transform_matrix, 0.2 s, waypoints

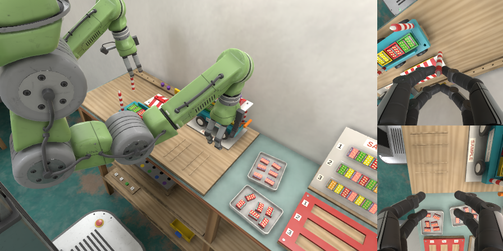R 465 -321 170, 0 0 -100, 100 2 0, 51, tips 18 -33 147, 18 34 147, -18 33 147, -18 -33 147. L 503 136 198, 19 -10 -98, 47 88 1, 6, tips 18 8 147, 18 -14 146, -18 -4 146, -18 6 146. Base. Camera -24 -585 732, 56 46 -69, 66 -75 4
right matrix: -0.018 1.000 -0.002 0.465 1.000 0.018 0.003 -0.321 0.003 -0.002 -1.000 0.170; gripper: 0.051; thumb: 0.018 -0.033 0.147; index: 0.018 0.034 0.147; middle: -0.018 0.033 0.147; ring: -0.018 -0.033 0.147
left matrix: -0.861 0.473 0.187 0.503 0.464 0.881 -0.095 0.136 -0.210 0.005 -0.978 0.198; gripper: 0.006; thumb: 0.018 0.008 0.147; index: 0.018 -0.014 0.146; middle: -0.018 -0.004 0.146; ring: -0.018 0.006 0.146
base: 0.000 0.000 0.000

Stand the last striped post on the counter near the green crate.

right matrix: -0.018 1.000 0.000 0.465 1.000 0.018 0.003 -0.321 0.003 0.000 -1.000 0.170; gripper: 0.050
left matrix: -0.862 0.475 0.177 0.479 0.464 0.880 -0.103 0.106 -0.204 -0.006 -0.979 0.187; gripper: 0.000; thumb: 0.018 -0.003 0.141; index: 0.018 0.004 0.139; middle: -0.018 0.010 0.138; ring: -0.018 -0.008 0.138
